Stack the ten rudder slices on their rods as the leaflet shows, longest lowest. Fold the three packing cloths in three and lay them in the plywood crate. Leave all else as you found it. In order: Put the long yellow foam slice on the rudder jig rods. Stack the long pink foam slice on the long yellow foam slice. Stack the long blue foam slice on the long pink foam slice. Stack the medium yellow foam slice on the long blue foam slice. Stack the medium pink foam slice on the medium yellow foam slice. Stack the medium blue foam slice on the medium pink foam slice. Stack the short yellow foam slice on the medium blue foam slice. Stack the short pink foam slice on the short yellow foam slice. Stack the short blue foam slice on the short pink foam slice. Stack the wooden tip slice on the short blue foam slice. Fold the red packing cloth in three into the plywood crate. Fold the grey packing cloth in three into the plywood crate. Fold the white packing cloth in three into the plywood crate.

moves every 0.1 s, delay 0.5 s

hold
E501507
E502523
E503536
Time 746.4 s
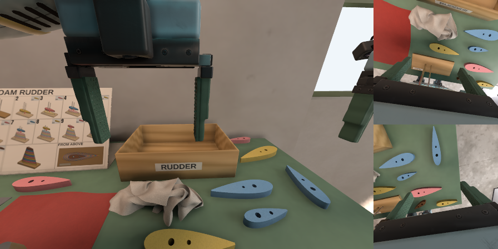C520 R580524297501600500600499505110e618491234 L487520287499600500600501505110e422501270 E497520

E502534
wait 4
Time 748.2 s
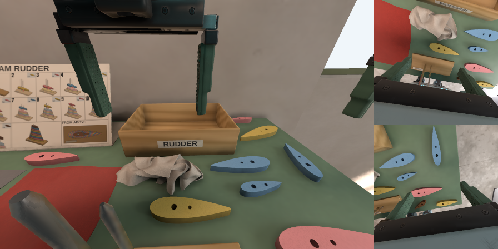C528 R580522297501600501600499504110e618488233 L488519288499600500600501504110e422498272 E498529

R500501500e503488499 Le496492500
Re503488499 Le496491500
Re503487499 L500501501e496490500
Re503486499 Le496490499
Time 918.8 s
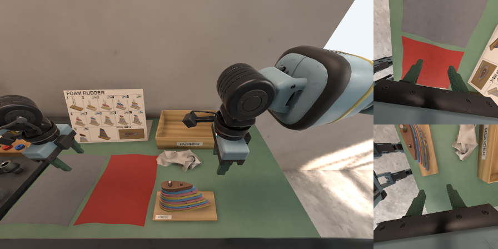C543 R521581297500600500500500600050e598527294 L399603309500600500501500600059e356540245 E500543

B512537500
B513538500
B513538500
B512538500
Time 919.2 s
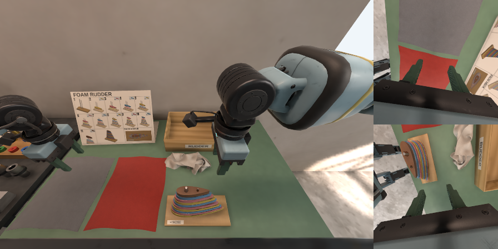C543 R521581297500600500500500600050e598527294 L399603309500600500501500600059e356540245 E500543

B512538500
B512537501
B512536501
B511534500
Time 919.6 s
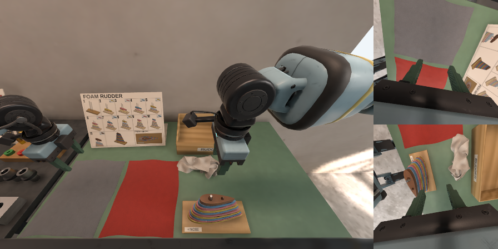C543 R522581297500600500500500600050e599527294 L399603309500600500501500600059e357540245 E500543

B510532500
B509529500
B509526500
B508522500
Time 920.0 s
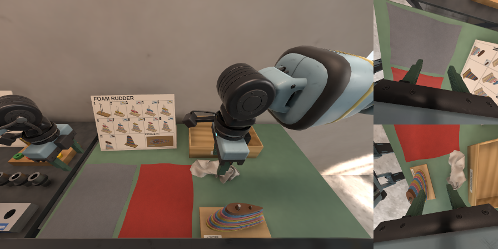C543 R522581297500600500500500600050e599527294 L399603309500600500501500600059e357540245 E500543

B506518500
B504514500
B503510500
B502506500
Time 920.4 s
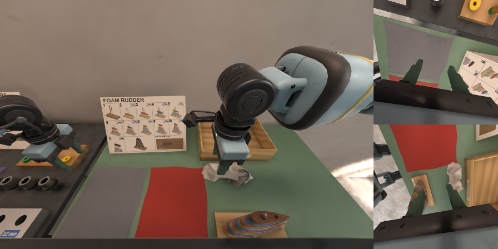C543 R522580297500600500500500600050e599527294 L399603309500600500501500600059e357540245 E500543

hold
hold
hold
hold
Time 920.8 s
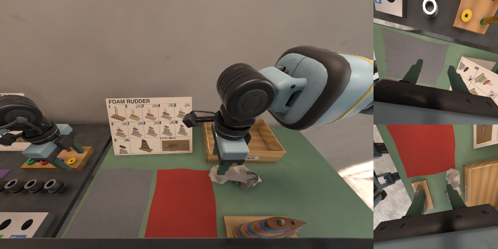C543 R522581297500600500500500600050e599527294 L399603309500600500501500600059e357540245 E500543

hold
hold
hold
R501505500 L508501499500500500491
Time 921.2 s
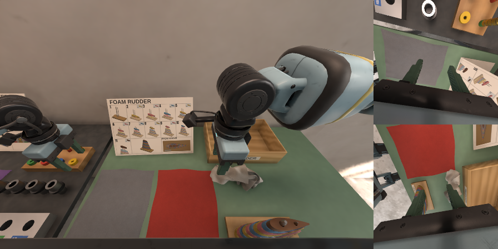C543 R521581297500600500500500600050e598527294 L399603309500600500501500600059e356540245 E500543

R501511500 L517503497
R501519500 L529506495
R501524501 L539508494
R502529501 L546510493
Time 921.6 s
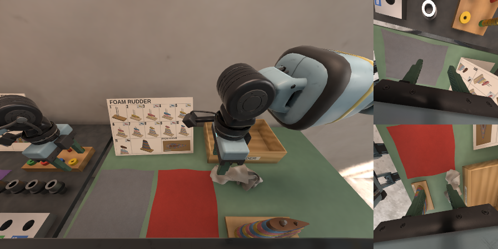C543 R522581297500600500500500600050e599527294 L399603309500600500501500600059e357540245 E500543

R503530501 L549510493500499500500e516492533
R502531501 L550510492e520490536
R502531501 L550509492e523491537
R502531501 L550510492e528494539
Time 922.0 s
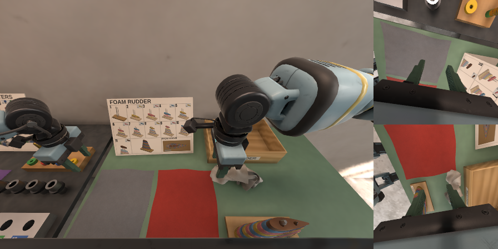C543 R522588297500600500500500600050e599532295 L410605307500600500501500600050e359539251 E500543

R502532501 L550511492
R502531501 L550511492
R502531501e500515501 L549513492
R502531501 L547518492
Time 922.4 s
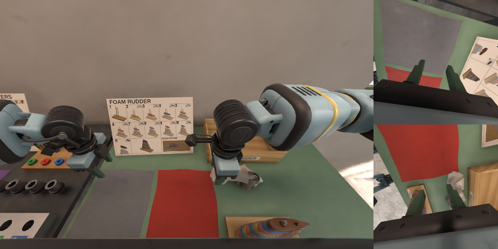C543 R523601297500600500500500600050e599539296 L431609304500600500500500600050e367535266 E500543

R502530501 L543524493500499500500e540510532
R501528501 L534529494e536513525
R501525501 L526531495
R501519500 L516525496
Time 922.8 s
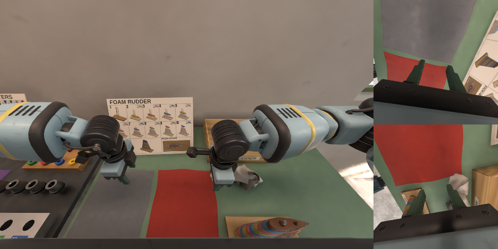C543 R524615298500600500500500600050e599547296 L452614300500600500500500600050e382535283 E500543

R501512500 L510516498
R500505500 L505507499
hold
hold
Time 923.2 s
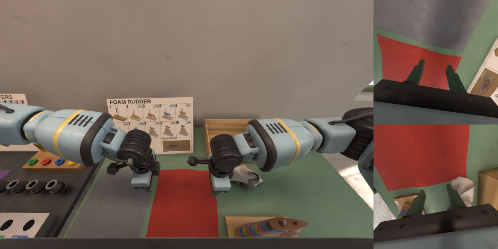C543 R524628298500600500500500600050e599554296 L468626298499600500499500600050e397542295 E500543

hold
R500503500 L499504501
R500507501 L500508502
R500513503 L500513503
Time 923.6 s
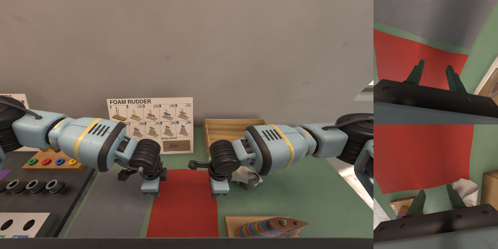C543 R525631299500600500500500600050e599556296 L471631297500600500499500600050e400545296 E500543

R500517504 L500517504
R500520504 L500521503
R500521503 L500522503
R500520502 L501521502
R500517501 L500518501
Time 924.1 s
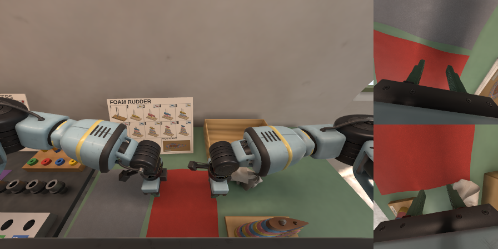C543 R525634299500600500500500600050e598557296 L471634298500600500499500600050e401547297 E500543

R500513500 L500513500e504505502
R500509500 L500509500
R500506500 L500506500
R500504500 L500505500
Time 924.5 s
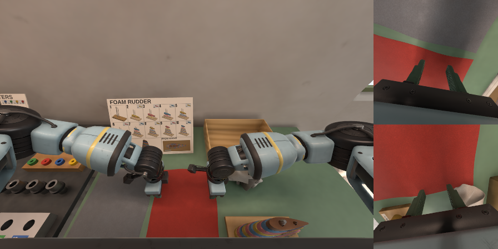C543 R525643300500600500500500600050e597563296 L471643299500600500499500600050e402553297 E500543

R500505500e498499501 L500505500
R500504500 L500504500
R500504500 L500504500
R500505500 L500505500
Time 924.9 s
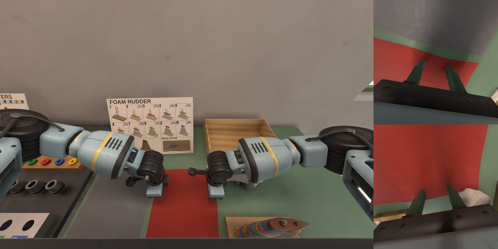C543 R525647300500600500500500600050e597565295 L471647299500600500499500600050e403555297 E500543

hold
hold
R500504500499499501497 L500504500500500500497
R500503500 L500503500
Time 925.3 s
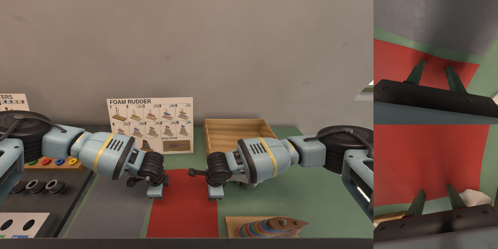C543 R525648301500600501500499600050e596565296 L471648299500600500499500600050e404555298 E500543

R500503500499500500497
L499503501501500499497
R500503499500500500497
L499503501500500500497
R500503499499500500497
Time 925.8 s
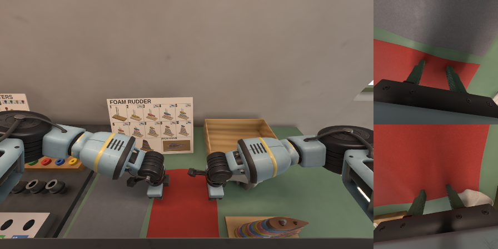C543 R525648301500600500499500600047e596565296 L471648299499600499499501600048e404555298 E500543

L500503501500500500497
R500503500499500500497
L499503500500500500497
R500503500500500501497
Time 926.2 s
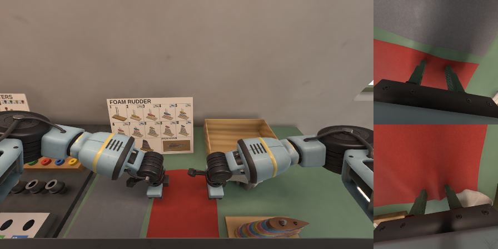C543 R525648301500600501499499600041e596565296 L471648299500600500499500600042e403555298 E500543

L499503500500500500497
R500503499499500500497
L500503500500500500497
R500503499500500500497
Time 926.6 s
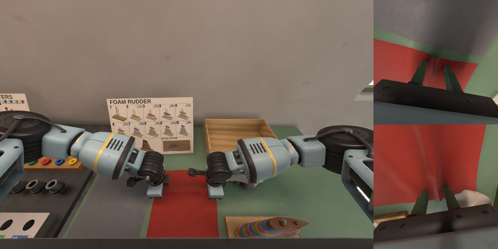C543 R525648301500600500499500600036e596565296 L471648299500600500499500600037e404555298 E500543

L500503500500500500497
R500503499499500500497
L499503500500500500497
R500503500499500500497
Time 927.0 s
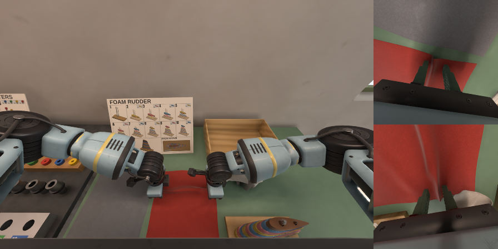C543 R525648301500600500499500600030e596565296 L471648299500600500499500600031e404555298 E500543

L499503500500500500497
R501503499500500500497
L499503500500500500497
R500503499499500500497
